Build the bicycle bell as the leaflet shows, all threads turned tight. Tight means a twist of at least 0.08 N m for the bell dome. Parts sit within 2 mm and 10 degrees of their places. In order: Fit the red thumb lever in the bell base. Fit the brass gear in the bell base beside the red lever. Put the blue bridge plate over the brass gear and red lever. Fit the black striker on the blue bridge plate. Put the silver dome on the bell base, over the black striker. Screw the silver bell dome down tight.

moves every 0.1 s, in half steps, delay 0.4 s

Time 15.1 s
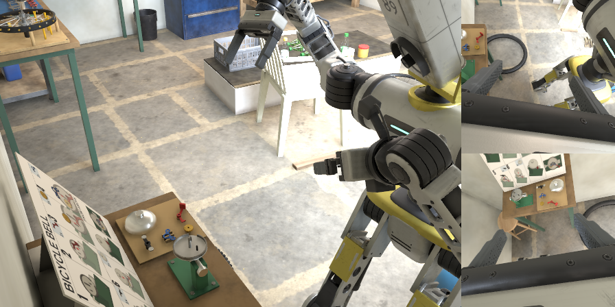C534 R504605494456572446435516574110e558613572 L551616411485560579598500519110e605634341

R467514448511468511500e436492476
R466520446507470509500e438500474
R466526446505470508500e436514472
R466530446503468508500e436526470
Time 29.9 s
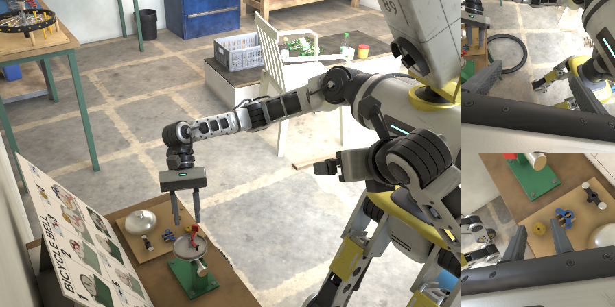C534 R473688447512574434402500482039e516662534 L551616411485560579598500519110e605633341

R500500500500500500481
hold
hold
hold
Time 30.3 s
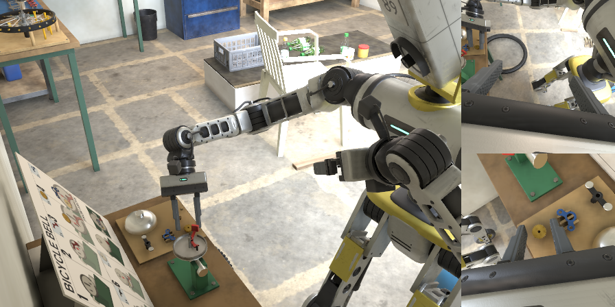C534 R473689447512574434402500482039e517662533 L551616411485560579598500519110e605633341

hold
R500500500500500500497
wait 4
R500490500
R500478500500498500500
R502460494502492500500
R505446484502486500500
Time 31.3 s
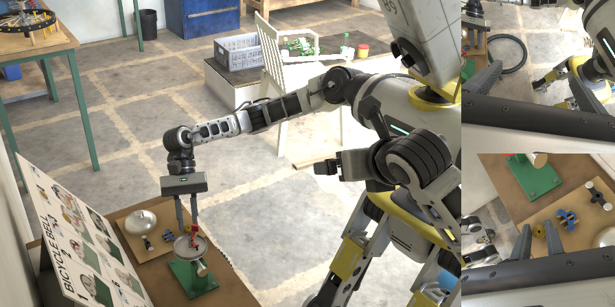C534 R473689447512574434402500482023e517662533 L551616411485560579598500519110e605634341

R508440472500478498500
R510440465498470498500
R513442463500466500500
R515446463500466500500
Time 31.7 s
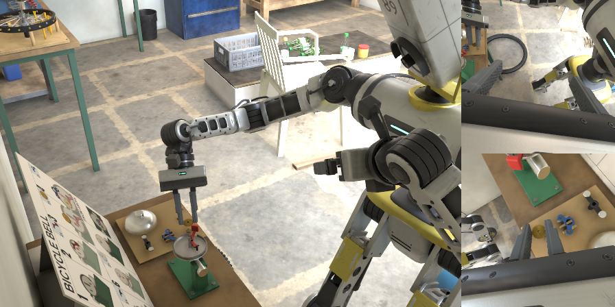C534 R474681445516575436403500476023e513659531 L551616411485560579598500519110e605633341

R513452461500466500500
R513458459500466500500
R513466457500468500500
R513474455500468500500e478464438
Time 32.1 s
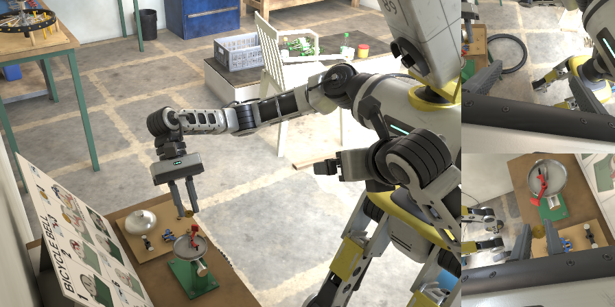C534 R476668438531575441412500453023e505655518 L551616411485560579598500519110e605633341

R513488451500466500500e480456443
R514500447500468500500e484456441
R514510447498470500500e490464439
R511514453498472500500e496470438
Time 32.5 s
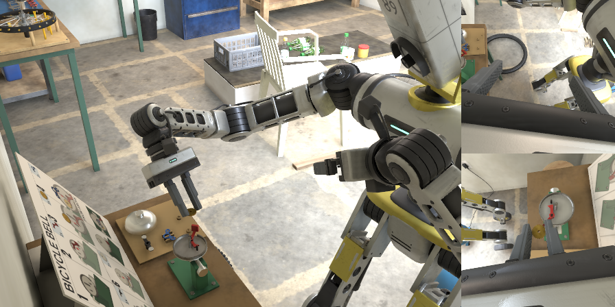C534 R480660427547575453429501430023e499648503 L551616411485560579598500519110e605633341

R508512464500480502500e499476452
R505506478500488502500e500482472
R503502490
R500502498
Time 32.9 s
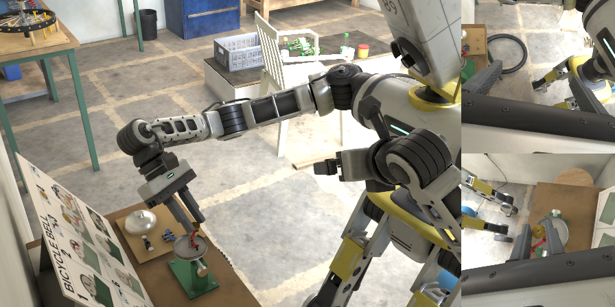C534 R482662416557574465447500415023e497640489 L551616411485560579598500519110e605633341

hold
hold
R500508500
R498516500500500502500
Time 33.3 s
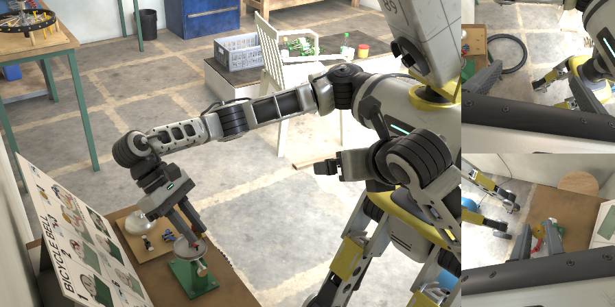C534 R483663414558575466450500414023e497638486 L551616411485560579598500519110e605633341

R498520500
R500520500
R500518500
R500514500
R500514500
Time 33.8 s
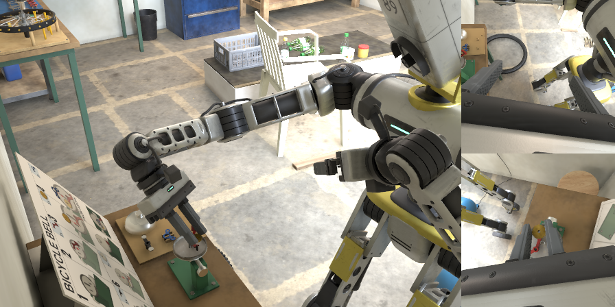C534 R483665414557575466450499414023e497639486 L551616411485560579598500519110e605633341

R500516500
R500512500500500500497
R500508500500500500497
hold
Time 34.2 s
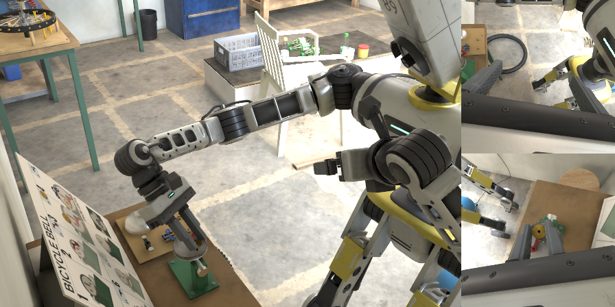C534 R483668414557575466450499414023e498640486 L551616411485560579598500519110e605633341

hold
hold
hold
R500500500500500500505
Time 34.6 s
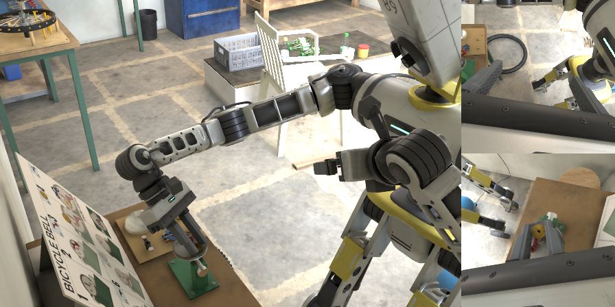C534 R483671414557575466450499414022e498641486 L551616411485560579598500519110e605633341

hold
hold
hold
hold
hold
